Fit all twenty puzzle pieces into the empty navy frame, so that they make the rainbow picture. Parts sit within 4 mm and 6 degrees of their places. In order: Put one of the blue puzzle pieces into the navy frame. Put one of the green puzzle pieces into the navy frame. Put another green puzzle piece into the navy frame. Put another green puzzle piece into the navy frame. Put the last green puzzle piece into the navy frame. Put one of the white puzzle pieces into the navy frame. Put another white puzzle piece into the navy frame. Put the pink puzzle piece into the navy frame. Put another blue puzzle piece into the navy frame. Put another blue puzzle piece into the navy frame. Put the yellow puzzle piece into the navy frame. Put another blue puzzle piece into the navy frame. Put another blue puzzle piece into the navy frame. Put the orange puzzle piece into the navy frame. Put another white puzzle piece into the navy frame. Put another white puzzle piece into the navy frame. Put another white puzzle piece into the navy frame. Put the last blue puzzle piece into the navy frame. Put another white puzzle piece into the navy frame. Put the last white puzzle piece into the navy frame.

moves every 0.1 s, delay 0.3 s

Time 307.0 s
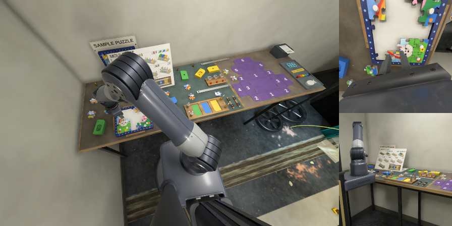C562 R424669332500600500560500420025e478553296

R553500498499464499500
R552501498500464500500
R553501498500464500500
R553500498500464499500
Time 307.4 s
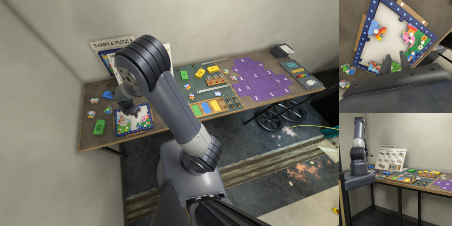C562 R447669331500600500592500461025e489543296

R553501498500464499500
R552502498500465500500
R553504499500465500500
R550506499500466500500
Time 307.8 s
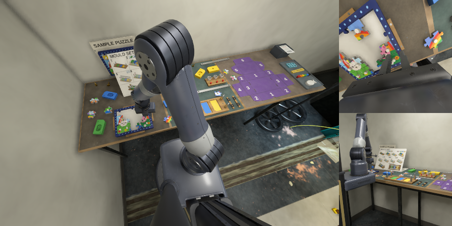C562 R469669331500600500599500514025e500537297

R542507498500471499500
R532507498500478499500
R520505499500486500500
R510503499500493500500
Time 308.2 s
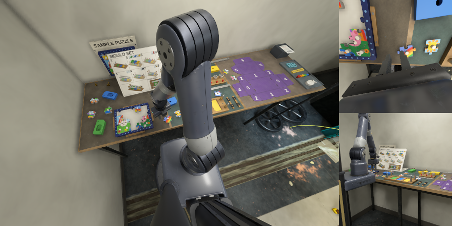C562 R491670331499600500580501560025e511534298

R503501499
hold
hold
hold
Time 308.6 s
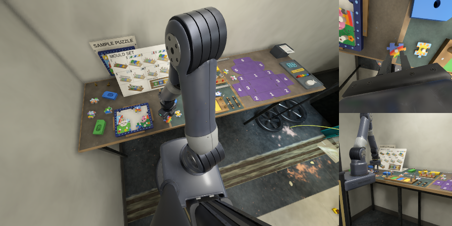C562 R499672331499600500567500574025e515534301

hold
R500501499
hold
R500501499
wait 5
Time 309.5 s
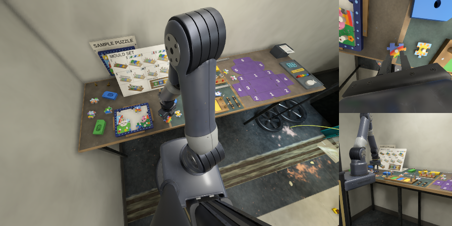C562 R498672331500600500568500574025e514534301

R501504500
R501508501
R502514501
R502519500
R501516500
R500510500
hold
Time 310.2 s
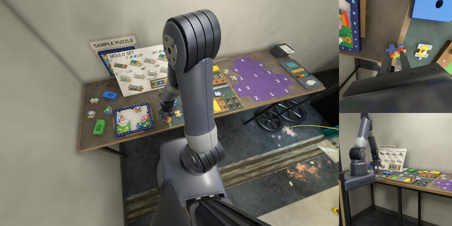C562 R499676332500600500568500574025e513536304

hold
R501501498500500500481
hold
hold
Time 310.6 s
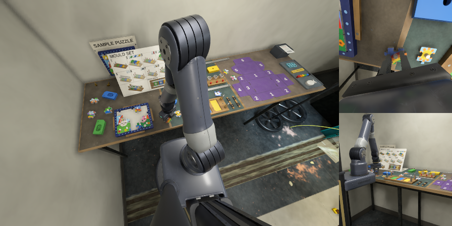C562 R499680332500600500568500574025e511539309

R501500499
hold
hold
hold
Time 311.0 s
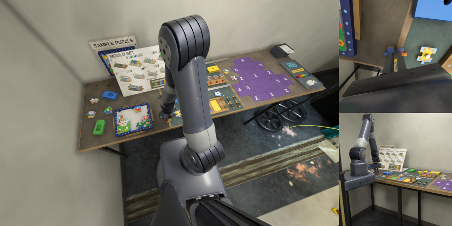C562 R499680332500600500568500574011e510539309

hold
R501495499
R500489499
R499478499500501500500
R498470499500504500500
R493474501500510500500
